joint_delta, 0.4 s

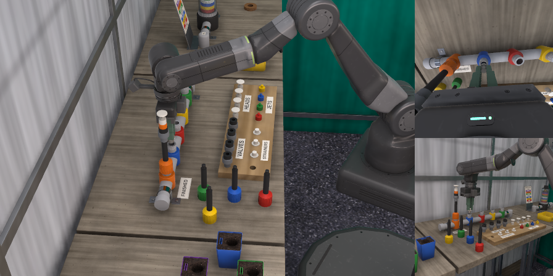R joints -45 49 53 0 79 18, 557 399 111, 0 0 -100, 45 -89 0, 11. Torso joints 404. Base. Camera -189 1369 1063, 43 -66 -62, -84 -53 -1

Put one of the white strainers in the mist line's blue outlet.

R501502506503490498497 B500500500
